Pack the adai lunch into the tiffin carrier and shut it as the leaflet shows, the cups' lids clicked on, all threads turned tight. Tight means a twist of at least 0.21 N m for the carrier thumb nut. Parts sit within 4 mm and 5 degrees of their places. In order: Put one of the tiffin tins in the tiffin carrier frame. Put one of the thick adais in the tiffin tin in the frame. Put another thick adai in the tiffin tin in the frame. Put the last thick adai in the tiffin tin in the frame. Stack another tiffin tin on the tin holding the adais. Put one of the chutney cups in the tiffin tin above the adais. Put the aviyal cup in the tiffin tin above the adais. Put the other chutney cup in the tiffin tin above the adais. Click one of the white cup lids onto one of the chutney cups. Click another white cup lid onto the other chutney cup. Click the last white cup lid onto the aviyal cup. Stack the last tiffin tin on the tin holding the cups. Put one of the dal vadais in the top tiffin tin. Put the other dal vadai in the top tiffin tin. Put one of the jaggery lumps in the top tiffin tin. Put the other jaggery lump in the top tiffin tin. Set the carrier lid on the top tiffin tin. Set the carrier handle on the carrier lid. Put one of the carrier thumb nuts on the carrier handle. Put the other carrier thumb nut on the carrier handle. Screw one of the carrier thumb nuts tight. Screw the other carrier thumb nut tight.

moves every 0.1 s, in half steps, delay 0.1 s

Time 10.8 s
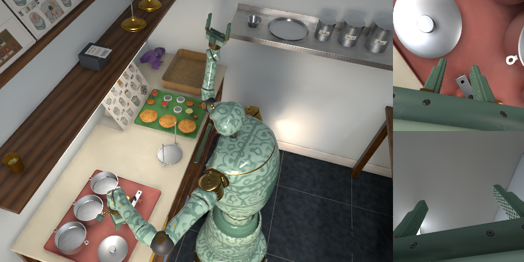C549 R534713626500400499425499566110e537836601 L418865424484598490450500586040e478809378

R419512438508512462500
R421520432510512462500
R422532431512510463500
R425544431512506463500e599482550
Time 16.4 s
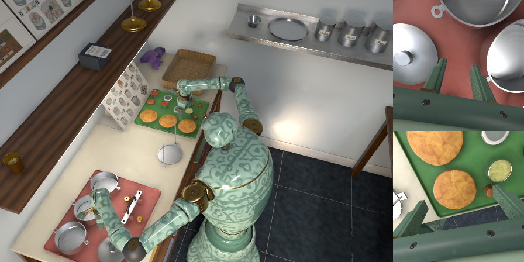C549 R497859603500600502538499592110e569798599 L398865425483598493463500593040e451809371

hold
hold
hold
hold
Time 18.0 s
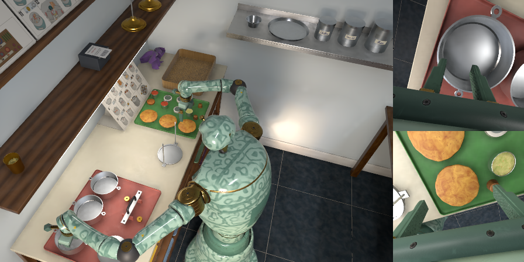C549 R498859601500600501540499591110e570798595 L367865402478597506525500597040e445810372

L475500480500516503500
L491498492
hold
hold
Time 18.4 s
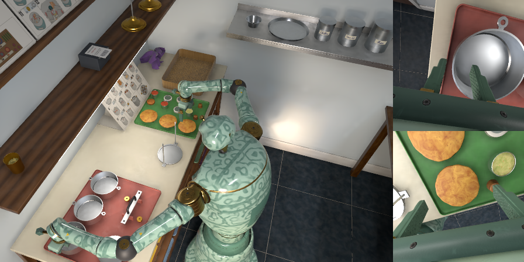C549 R498859601500600501540499591110e570798595 L362865398478597508534500594040e444810374

L492516494500500500494
L486534489
L488542490
L495540496
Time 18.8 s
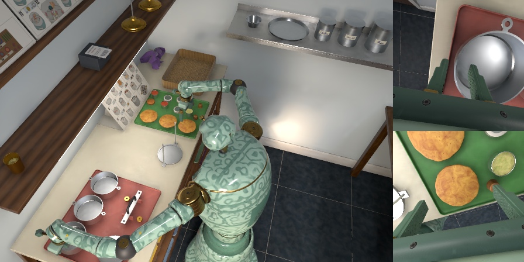C549 R498859601500600501540499591110e570798595 L360870397478597508534500594034e442812376

L501526498
L503512500
hold
L500500500
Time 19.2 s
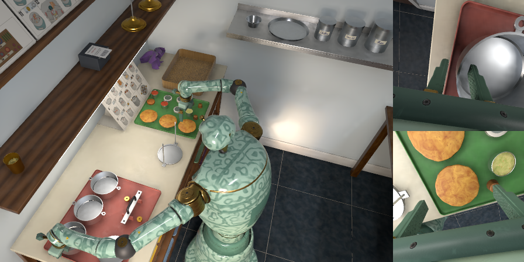C549 R498859601500600501540499591110e570798595 L360875397478597508534500594034e442813376

L500500500500500500466
hold
hold
hold
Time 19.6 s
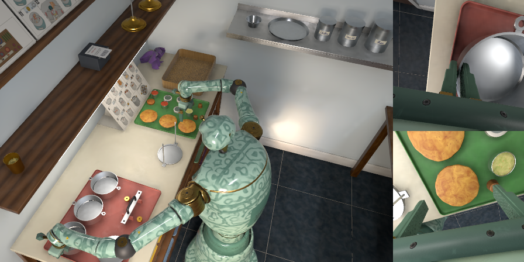C549 R498859601500600501540499591110e570798595 L360875397478597508534500594005e442813376

L501492498
L500460500499504502500
L502420501499510502500
L505394504502518501500
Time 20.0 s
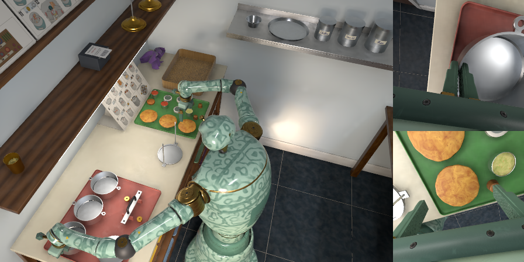C549 R498859601500600501540499591110e570798595 L360870397477597508537501593005e443811375

L506388508503522500500
L514392524501524498500e497474503
L526402544501524498500e495474503
L540420564501524498500
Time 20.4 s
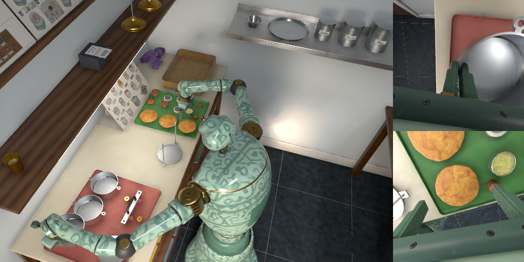C549 R498859601500600501540499591110e570798595 L361850399478597512549500587005e443808375

L551438580501526498500
L556458590501526498500
L562472595501526498500
L563482596501526498500
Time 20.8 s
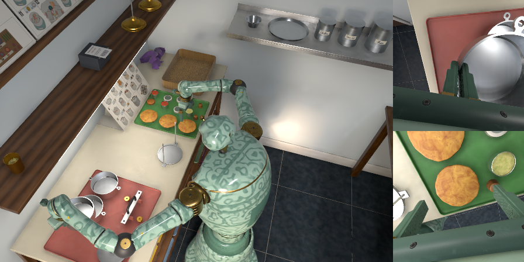C549 R498859601500600501540499591110e570798595 L373836417481597515566501575005e443805375

L564484599501526498500
L564484599501524498500
L564484599501524498500
L564484599503526497500
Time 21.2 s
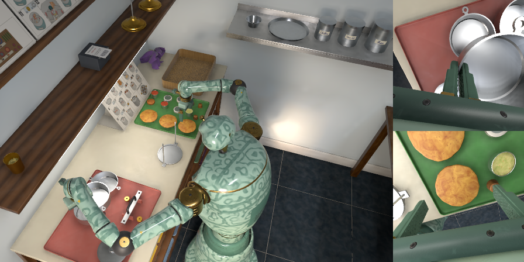C549 R498859601500600501540499591110e570798595 L384833435483597518577501564005e441805377

L564484599503526497500e477490538
L564484599501526498500
L565484597501526498500
L565484597501526498500
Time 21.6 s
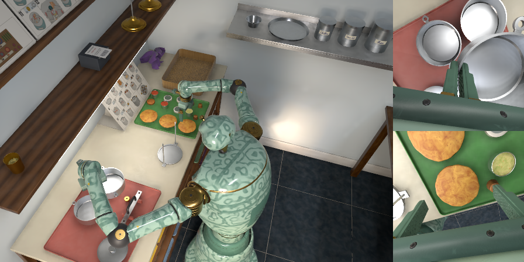C549 R498859601500600501540499591110e570798595 L397830455488597521587501549005e437803385

L563484596501526498500
L563484596500524500500
L565484595500524500500
L565484595501526498500
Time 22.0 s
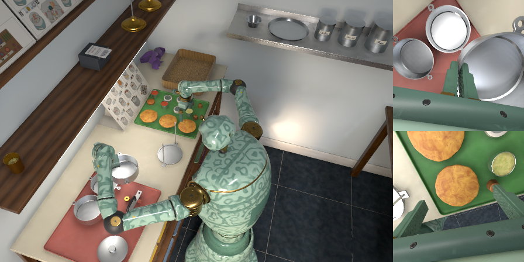C549 R498859601500600501540499591110e570798595 L412827478492597523595501530005e430801402

L562484595501526498500
L562484595501524498500e491482583
L565484595501524498500
L565484595503526500500
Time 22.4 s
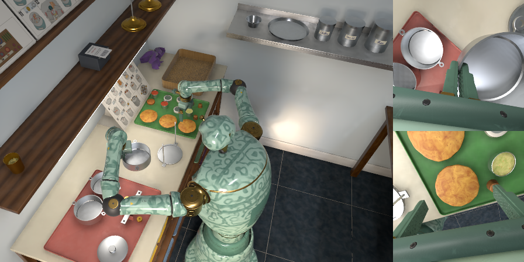C549 R498859601500600502540499591110e570798595 L423825496497597523599500514005e428799416

L563486593502526501500
L563484593500524500500
L563484593501524498500
L563484593503524500500
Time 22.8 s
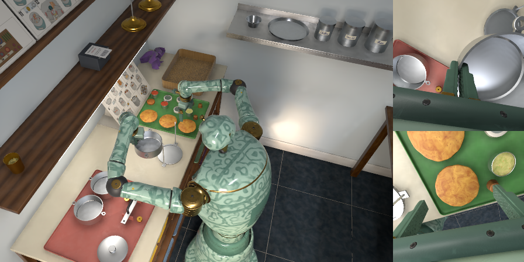C549 R498859601500600501540499591110e570798595 L437822516501597523600500495005e429795436

L563484593503524500500
L562486592503526500500
L560494591500526500500
L552512579500522500500
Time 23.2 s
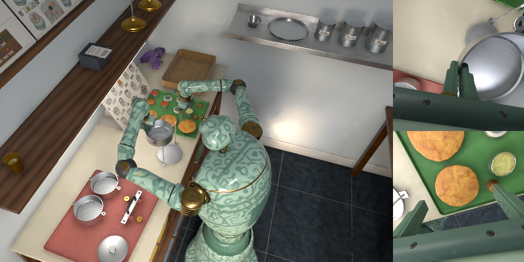C549 R498859601500600501540499591110e570798595 L452819538506597523597500475005e439793462

L540528561503518500500
L522522533503512500500
L507508511
hold
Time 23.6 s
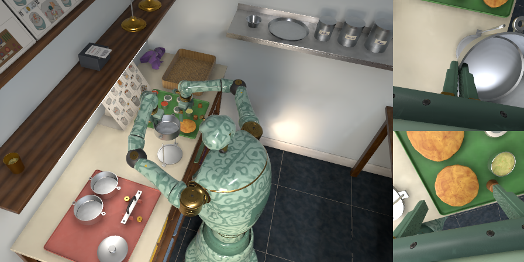C549 R498859602500600501540499591110e570798595 L459823549508597522593500464005e445796470

L500498497
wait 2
L500498497
hold
L500498497
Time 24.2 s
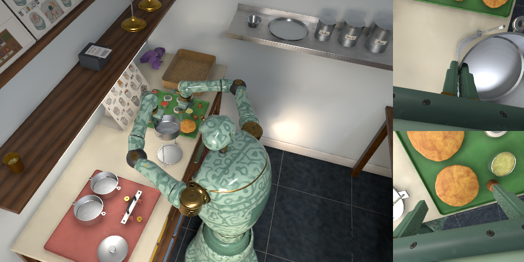C549 R498859601500600501540499591110e570798595 L459823549508597522593500464005e444797470

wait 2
L509508502
L516520506
L515542504
L509554502
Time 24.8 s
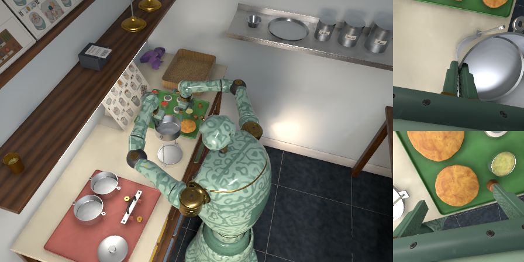C549 R498859601500600501540499591110e570798595 L460825550508597522593500464005e445798471

L506538499501502498500
L504512498
hold
hold
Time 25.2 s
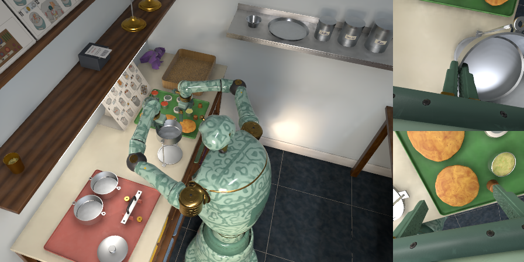C549 R498859601500600501540499591110e570798595 L461833550509597523593500463005e444804470

L500508500498500499500
L500516500497500497500
L502516501
L503510500498500499500
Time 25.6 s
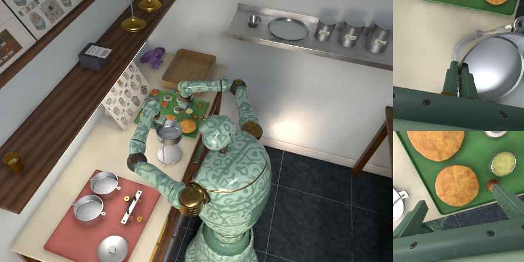C549 R498859601500600501540499591110e570798595 L461835550510597522593499463005e444805471

L501506498
L501506498
L501506498
L501506498
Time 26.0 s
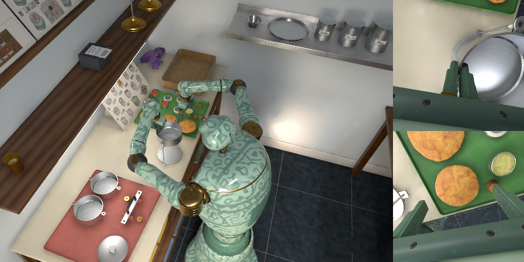C549 R498859601500600501540499591110e570798595 L461837550510597521593499463005e444806471

L501506498
L501508498
hold
hold
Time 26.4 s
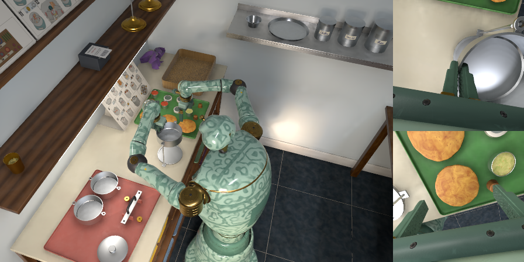C549 R498859601500600501540499591110e570798595 L461839550510597521593499463005e444808471

hold
hold
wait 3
L503526500
L503558500
